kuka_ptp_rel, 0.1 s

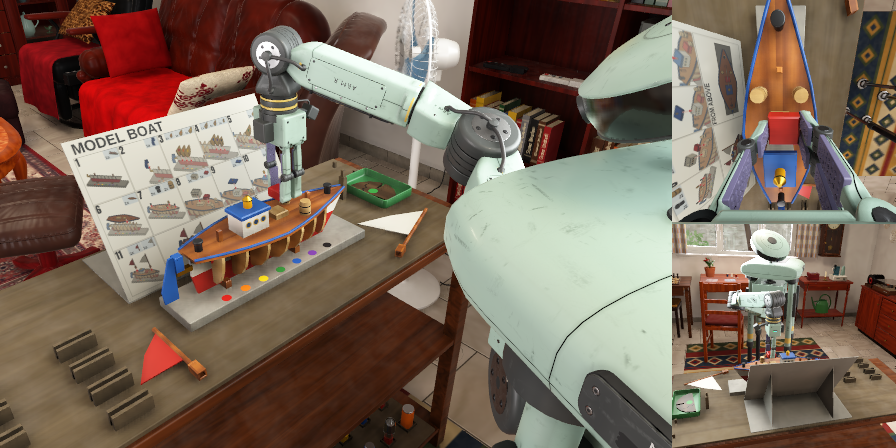R joints 23 114 -83 69 -70 105 116, 790 142 188, 0 0 -100, -92 -40 0, 36. Torso joints 563. Base. Camera -100 396 653, 80 -33 -51, -37 -93 2

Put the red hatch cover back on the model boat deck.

PTP_REL {A1 0.31, A2 -0.55, A3 -0.26, A4 0.97, A5 -0.25, A6 -0.72, A7 0.42}
GRIP(30.5)
